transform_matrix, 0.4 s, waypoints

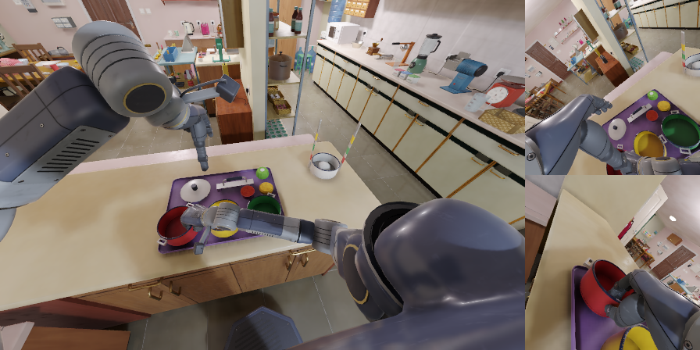R 493 64 62, 20 19 -96, 71 64 28, 0, tips 15 39 123, 23 52 125, 7 53 124, -10 40 64, -21 39 57. L 466 -62 417, 3 -7 -100, -95 32 -5, 96, tips 15 12 123, 21 -106 124, 4 -106 125, -13 -107 122, -28 -104 102. Base. Camera 106 -35 681, 61 -30 -73, -44 -90 0
right matrix: -0.671 0.713 0.204 0.493 0.742 0.645 0.186 0.064 0.001 0.276 -0.961 0.062; gripper: 0.000; thumb: 0.015 0.039 0.123; index: 0.023 0.052 0.125; middle: 0.007 0.053 0.124; ring: -0.010 0.040 0.064; little: -0.021 0.039 0.057
left matrix: -0.323 -0.946 0.031 0.466 -0.945 0.320 -0.069 -0.062 0.055 -0.052 -0.997 0.417; gripper: 0.096; thumb: 0.015 0.012 0.123; index: 0.021 -0.106 0.124; middle: 0.004 -0.106 0.125; ring: -0.013 -0.107 0.122; little: -0.028 -0.104 0.102
base: 0.000 0.000 0.000

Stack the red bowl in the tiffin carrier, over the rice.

right matrix: -0.627 0.750 0.211 0.493 0.779 0.602 0.173 0.037 0.003 0.273 -0.962 0.134; gripper: 0.001; thumb: 0.017 0.057 0.117; index: 0.021 0.041 0.121; middle: 0.006 0.045 0.120; ring: -0.010 0.040 0.059; little: -0.020 0.039 0.054
left matrix: -0.323 -0.946 0.032 0.465 -0.945 0.320 -0.069 -0.062 0.055 -0.052 -0.997 0.417
